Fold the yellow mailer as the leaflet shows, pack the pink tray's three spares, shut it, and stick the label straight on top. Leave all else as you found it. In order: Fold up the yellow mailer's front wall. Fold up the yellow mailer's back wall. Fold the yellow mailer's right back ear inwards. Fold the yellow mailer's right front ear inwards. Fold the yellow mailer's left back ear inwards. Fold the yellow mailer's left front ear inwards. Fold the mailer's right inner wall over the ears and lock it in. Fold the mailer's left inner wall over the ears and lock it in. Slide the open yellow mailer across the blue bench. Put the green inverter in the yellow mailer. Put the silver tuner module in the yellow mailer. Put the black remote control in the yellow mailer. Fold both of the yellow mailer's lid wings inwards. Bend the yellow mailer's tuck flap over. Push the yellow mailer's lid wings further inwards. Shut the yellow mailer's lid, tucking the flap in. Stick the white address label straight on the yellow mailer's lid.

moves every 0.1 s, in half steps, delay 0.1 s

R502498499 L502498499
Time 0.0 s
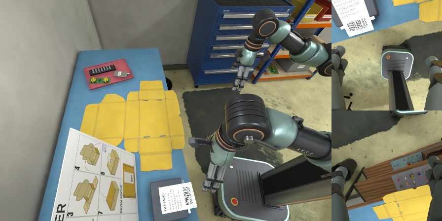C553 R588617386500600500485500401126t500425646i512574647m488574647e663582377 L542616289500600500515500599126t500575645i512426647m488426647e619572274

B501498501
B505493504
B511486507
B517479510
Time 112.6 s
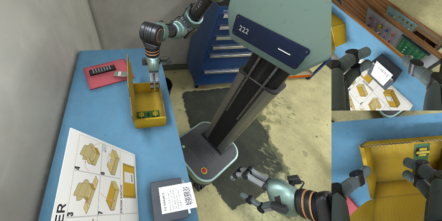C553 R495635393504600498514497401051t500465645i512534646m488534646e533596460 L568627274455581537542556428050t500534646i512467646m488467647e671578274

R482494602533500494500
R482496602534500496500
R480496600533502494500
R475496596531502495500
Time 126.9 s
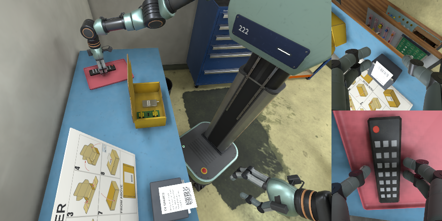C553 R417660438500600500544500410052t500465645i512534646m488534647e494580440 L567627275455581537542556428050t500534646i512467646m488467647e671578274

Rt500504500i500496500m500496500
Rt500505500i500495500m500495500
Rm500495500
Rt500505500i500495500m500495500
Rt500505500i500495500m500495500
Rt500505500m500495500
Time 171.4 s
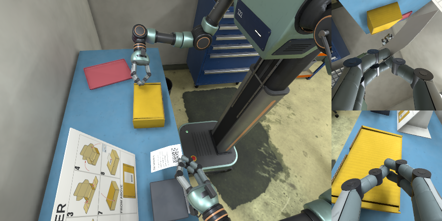C553 R481633387510553416406477475000t500496645i512504646m488506646e554608448 L524625291458521588414459469000t500505644i512498646m488498646e614578266

hold
hold
hold
L505498504
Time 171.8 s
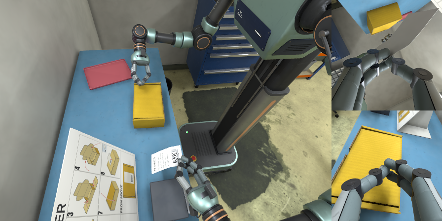C553 R481634387510553416406477475000t500496645i512504646m488506646e554608448 L523625291458521588414459469000t500505645i512497646m488498646e614578266

hold
hold
hold
L490498534500500503500
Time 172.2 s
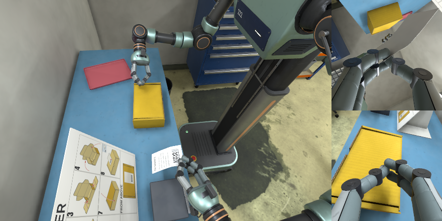C553 R481634387510553416406477475000t500496645i512504646m488506646e554608448 L524625291458521588414459469000t500505645i512497646m488498646e615578266

L479498567501502504500
L475496582501502504500
L475496579500502503500
L476498576500502503500
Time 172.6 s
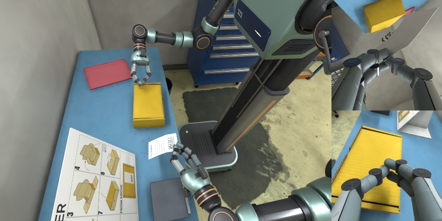C553 R481634387510553416406477475000t500496645i512504646m488506646e554608448 L519625304459520589415457470000t500505645i512497646m488498646e615583270

L477500578501502504500
L477498578501502504500
L475498579500502503500
L475498579500502503500
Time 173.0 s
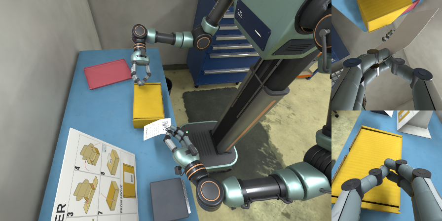C553 R481634387510553416406477475000t500496645i512504646m488506646e554608448 L514625321460518590415455471000t500505645i512497646m488498646e614592280

L477500578500504503500
L477498575498504504500
L477498575500502503500
L477500578501502504500
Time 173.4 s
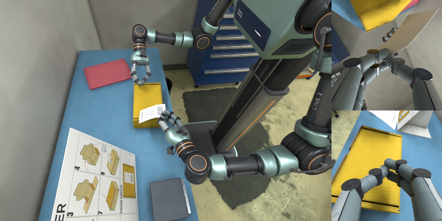C553 R481634387510553416406477475000t500496645i512504646m488506646e554608448 L509626338461518591416453473000t500505645i512497646m488498646e610602293

L480504578
L484510578
L489514577
L492518575
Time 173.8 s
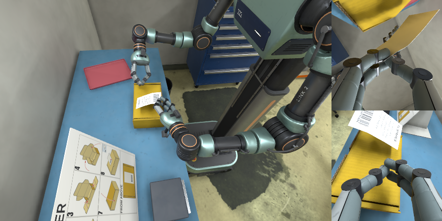C553 R481634387510553416406477475000t500496645i512504646m488506646e554608448 L504627356462516591417452474000t500505645i512497646m488498646e606609311

L494520571
L498520546
L502520513
L502520499
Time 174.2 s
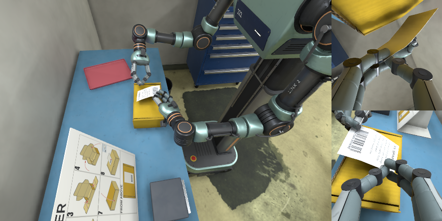C553 R481634387510553416406477475000t500496645i512504646m488506646e554608448 L503632368462517591417452474000t500505645i512497646m488498646e604612326

L502522496
L502522499
L503518500
L503510500
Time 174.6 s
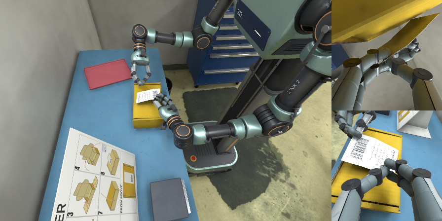C553 R481634387510553416406477475000t500496645i512504646m488506646e554608448 L503637368462517591417452474000t500505645i512497646m488498646e603612326

L503502500
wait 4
L502498499
hold
hold
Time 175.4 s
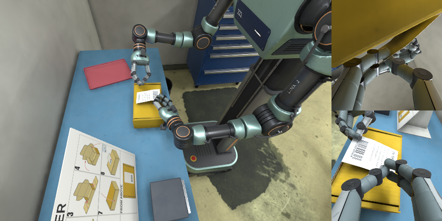C553 R481634387510553416406477475000t500496645i512504646m488506646e554608448 L503638368462517591417452474000t500505645i512497646m488498646e603612326

hold
R502504482 L500498500
R503512463
R506514457 L499500498501498502500
R506514457501502502500 L499500498
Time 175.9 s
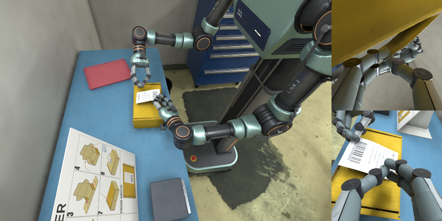C553 R481635383510553416406477475000t500496645i512504646m488506646e554608444 L503638368462517591417452474000t500505645i512497646m488498646e602612326

R506520464 L500498500
R506526471
R504522485 L501500502
R500516497 L498504501
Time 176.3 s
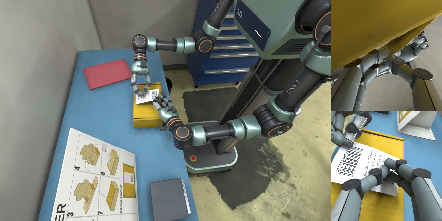C553 R482640375509553416406476475000t500496645i512504646m488506646e555608438 L502638367461516591417451473000t500505645i512497646m488498646e602612326

R501514502 L498504501
R501516502 L500504500
R502522503 L500502500
R502528503
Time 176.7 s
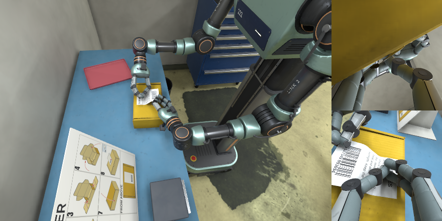C553 R482642374508552415406475475000t500496645i512504646m488505645e555607437 L502639367461516591417451473000t500505645i512497646m488498646e602612326

hold
R503528505
hold
hold
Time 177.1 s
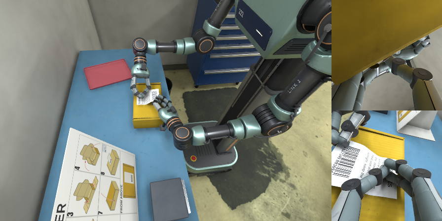C553 R482642374508552415407474476000t500496645i512504646m488505644e555607437 L502639367461516591417451473000t500505645i512497646m488498646e601612326

hold
L497500500
L494502499
hold
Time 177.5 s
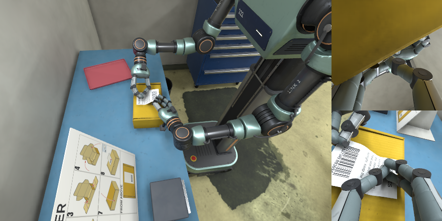C553 R482642374508552415407474476000t500496645i512504646m488505644e555607437 L502639367461516591417451473000t500505645i512497646m488498646e601612326

hold
Rt500504499i500496499m500499501
Rt500508497i500493497m500495500
Rt500512494i500490495m500493498 L496500501t500496498i500504499m500504498
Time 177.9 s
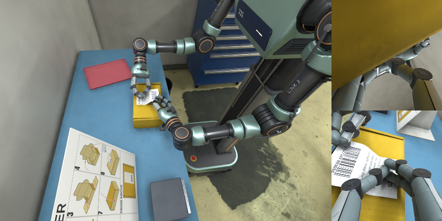C553 R482642374508552415407474476000t500496645i512504647m488505644e555607437 L502639367461516591417451473000t500504645i512497646m488498646e601612326

Rt500511494 L494498499t500498499i500501499m500502499
Rm500493498 L492498499t500501500i500499500m500499500
L492498499t500502500i500498500m500498500
L492498499t500504500i500497500m500497500
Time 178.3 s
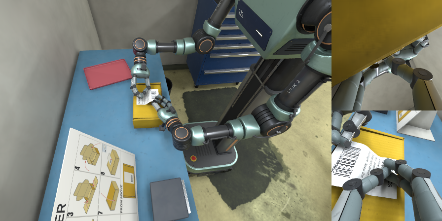C553 R481642374508552415407474476000t500498644i512503646m488505644e554607437 L502639367461516591417451473000t500505645i512496646m488497647e600612326

L496498498t500504500i500497500m500496500
L503500498t500509500i500491499m500489500
Rt500509495i500491496 L509502496i500490499
L512504496i500491499
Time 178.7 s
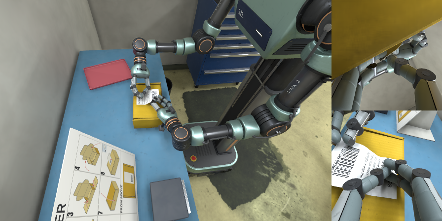C553 R481642374508552415407474476000t500498644i512503646m488505644e554607437 L501639367461516591417451473001t500510645i512490647m488493647e601612326

L520504493499500498500
L529500492t500501501
L535500490
L526500491i500500501
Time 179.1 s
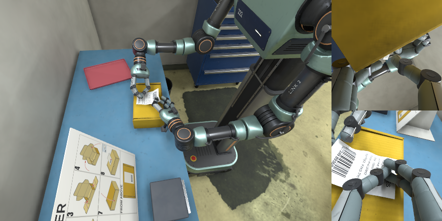C553 R481642374508551415406474476000t500498644i512503646m488504644e554607437 L505639366461517590417451473014t500515645i512484646m488485647e604612325

Rt500504498i500495498m500497501 L512500496i500502501
Rt500500501i500498499m500500502
Rt500499500i500499499m500501502 Li500502500
hold
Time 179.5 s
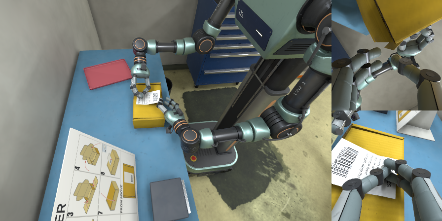C553 R481642374508552415407474476000t500497644i512504646m488505644e554607437 L509639365460517590417451473014t500516646i512484647m488485647e608611323

R505526504 L498500497
R505518504 L504492478
R505508504 L515482455
R504496502 L518474446
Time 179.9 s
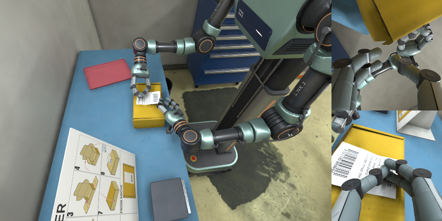C553 R482642374508552415406474476000t500496644i512504646m488506644e555607437 L509639363461517590417451473014t500516646i512484647m488485647e608611321

R506488501 L518468446
R520486503m500499500 L517462448
R539490507i500499500 L517462451
R547496508 L517462451
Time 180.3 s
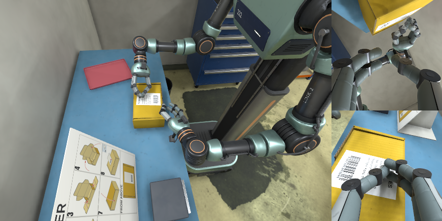C553 R483640374509553416406476475000t500496644i512504646m488506646e557608437 L512632350461517590417452473014t500516646i512484647m488485647e613607307

R543500506 L515462452
R528508502 L514462451
R512518499 L512464452
R502522499 L507476473
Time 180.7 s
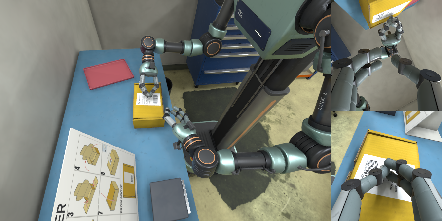C553 R492641375509553416406476475000t500496644i512504646m488506645e565610437 L515624339461517590417451473014t500516646i512484647m488485647e617600292

R500520500
R503522500 L501500502
R504520502
R501512502
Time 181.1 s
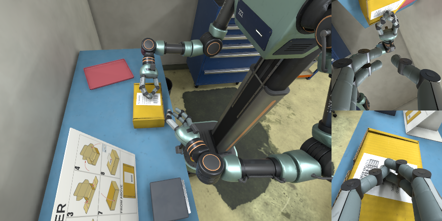C553 R492642375508552415406475476000t500496644i512504646m488505644e565610437 L517620335461517590417451473014t500516646i512484647m488485647e617597287

R501500502 L497500500
R501490502
R504482502
R519482506
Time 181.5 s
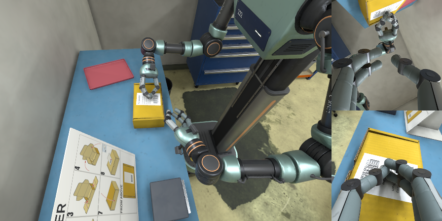C553 R492642375509553416406476475000t500496644i512504646m488505645e565610437 L516621335461517590417451473014t500516646i512484647m488485647e617597287

R539494509i500498499
R547500511
R546502509
R528510505
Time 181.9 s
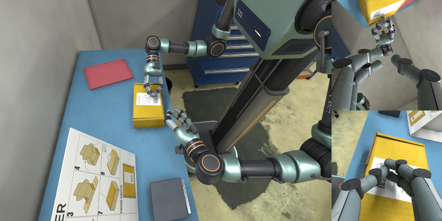C553 R498640376509553416406476475000t500496644i512504646m488505645e572611437 L516621335461517590417451473014t500516646i512484647m488485647e617597287

R510518500
R502522499
R502522499
R503520500
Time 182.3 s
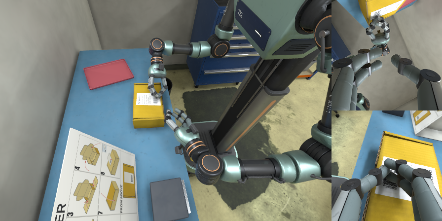C553 R502642376508553415406476476000t500496644i512504646m488505644e575611437 L516621335461517590417451473014t500516646i512484647m488485647e617597287

R503520500
R503520500
hold
hold
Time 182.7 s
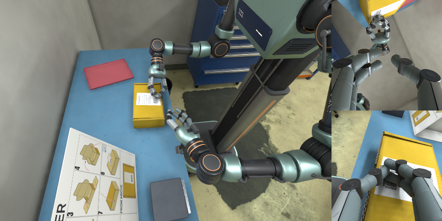C553 R502643376508552415406475476000t500496644i512504646m488505644e575611437 L517621335461517590417451473014t500516646i512484647m488485647e617597287

hold
R504486517t500498500i500502500m500504502 Lt500507500i500494500m500493500
R506456533t500482503i500518503m500518505 Lt500516500i500485500m500484500
R506438550t500465503i500531503m500533503 Lt500523500i500477500m500477500
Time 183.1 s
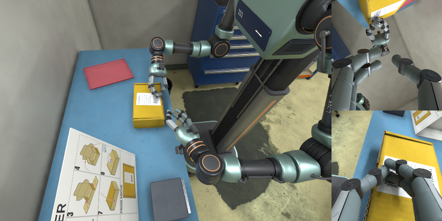C553 R502640378508553416406476475000t500495644i512505646m488507645e576612438 L516621335461517590417451473019t500519646i512482647m488483647e617597287

R512444568t500462501i500535501m500537501 Lt500527500i500473500m500473500
R516448577t500469498i500530498m500529498 Li500479500m500479500
R516452577i500520497m500516498 Lt500512499
R513454577t500492499i500511498
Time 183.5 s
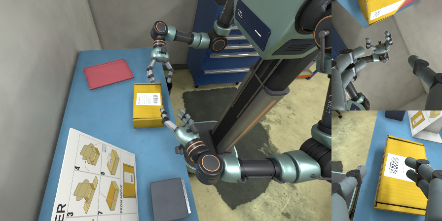C553 R504628392508553416406476475069t500455646i512541648m488543647e576612452 L516621335461517590417451473074t500546646i512455647m488455647e617597287

R513458570
R507474541
R503490515
R503498500
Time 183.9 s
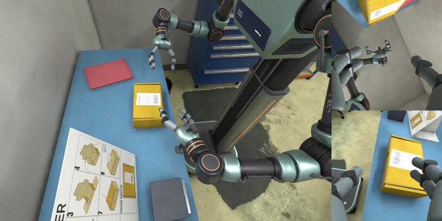C553 R506621404509553416406476475080t500451646i512548647m488547647e576608472 L516621335461517590417451473080t500549645i512452647m488452647e617597287

hold
hold
hold
hold
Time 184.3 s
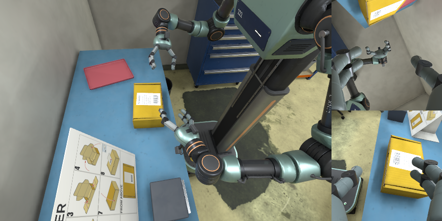C553 R507621404509553416406476475080t500451646i512548647m488547647e576608473 L516621335461517590417451473080t500549645i512452647m488452647e617597287

hold
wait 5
L506498501
hold
L504498502
